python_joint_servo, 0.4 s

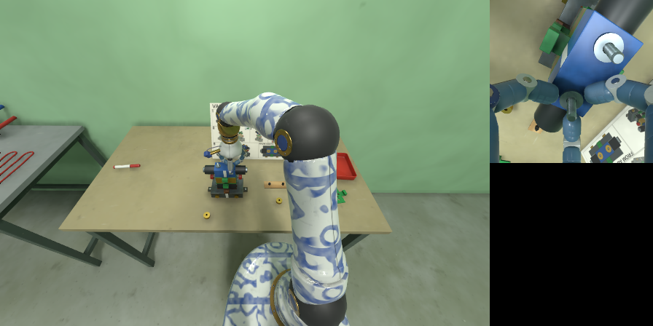R joints -15 27 13 93 -7 60 31, 498 207 177, 1 1 -100, 100 -1 1, 27, tips 0 -22 132, 19 11 133, -18 11 132. Torso joints 570. Base. Head 0 48. Camera 19 151 732, 67 0 -74, 0 -100 0
arm.servo_j([-0.261, 0.470, 0.235, 1.623, -0.114, 1.052, 0.539])
arm.gripper.move(0.027)
arm.move_thumb(0.000, -0.022, 0.132)
arm.move_index(0.019, 0.011, 0.133)
arm.move_middle(-0.018, 0.011, 0.132)
torso.move(0.570)
base.move(0.000, 0.000, 0.000)
head.move(0.001, 0.839)

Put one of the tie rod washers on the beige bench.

arm.servo_j([-0.261, 0.470, 0.234, 1.623, -0.114, 1.050, 0.538])
arm.gripper.move(0.002)
arm.move_thumb(0.000, -0.014, 0.132)
arm.move_index(0.011, 0.006, 0.133)
arm.move_middle(-0.011, 0.007, 0.132)
